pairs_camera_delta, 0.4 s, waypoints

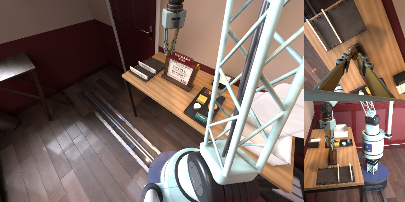R 128 -374 764, 0 59 81, 98 -17 12, 25. Base. Camera 1475, 0 -59 -81

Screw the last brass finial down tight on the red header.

position x=+0 y=-1 z=-1 rotation rx=+0.0 ry=+16.9 rz=+23.0 grip=-6 | base forward=+0 left=+0 turn_left=+0.0
